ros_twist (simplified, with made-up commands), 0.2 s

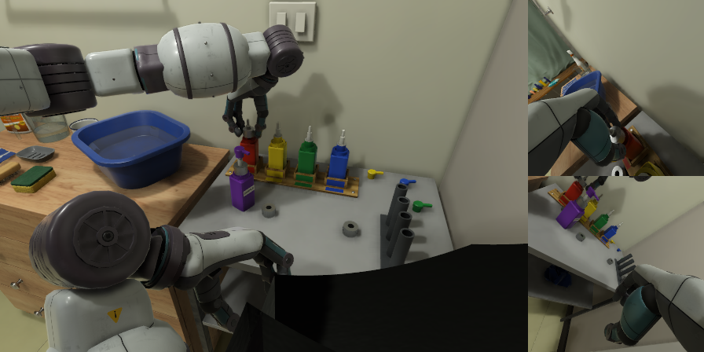R 378 -19 911, 0 -39 -92, 95 -29 12, 50, tips 22 23 154, 30 93 155, 6 93 154. L 833 239 939, 1 -2 -100, -7 -100 2, 33, tips 22 -31 153, 30 -85 155, 5 -85 154. Base. Camera 163 -145 1306, 74 37 -57, 44 -90 -2

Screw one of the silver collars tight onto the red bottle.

right_twist: {linear: {x: 0.000, y: 0.000, z: 0.000}, angular: {x: 0.00, y: 0.00, z: 0.00}}
right_gripper: {position: 0.050}
right_thumb: {thumb_x: 0.000, thumb_y: 0.000, thumb_z: 0.000}
right_index: {index_x: 0.000, index_y: 0.000, index_z: 0.000}
right_middle: {middle_x: 0.000, middle_y: 0.000, middle_z: 0.000}
left_twist: {linear: {x: 0.001, y: 0.003, z: 0.006}, angular: {x: 0.02, y: 0.00, z: 0.17}}
left_gripper: {position: 0.034}
left_thumb: {thumb_x: 0.000, thumb_y: 0.000, thumb_z: 0.000}
left_index: {index_x: 0.000, index_y: 0.000, index_z: 0.000}
left_middle: {middle_x: 0.000, middle_y: 0.000, middle_z: 0.000}
cmd_vel: {linear: {x: 0.000, y: 0.000}, angular: {z: 0.00}}
